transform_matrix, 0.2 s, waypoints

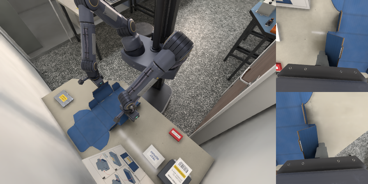R 463 -184 72, 0 -1 -100, -26 -97 1, 0. L 543 121 72, 0 1 -100, -26 -97 -1, 0. Base. Camera 767 327 839, -45 -29 -85, -51 86 -3
right matrix: 0.966 -0.260 -0.001 0.463 -0.260 -0.966 -0.006 -0.184 0.000 0.006 -1.000 0.072; gripper: 0.000
left matrix: 0.966 -0.259 0.002 0.543 -0.259 -0.966 0.009 0.121 0.000 -0.009 -1.000 0.072; gripper: 0.000
base: 0.000 0.000 0.000

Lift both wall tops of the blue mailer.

right matrix: 0.965 -0.261 0.003 0.471 -0.261 -0.965 0.003 -0.157 0.002 -0.004 -1.000 0.074
left matrix: 0.966 -0.259 -0.002 0.537 -0.259 -0.966 -0.002 0.094 -0.002 0.002 -1.000 0.074
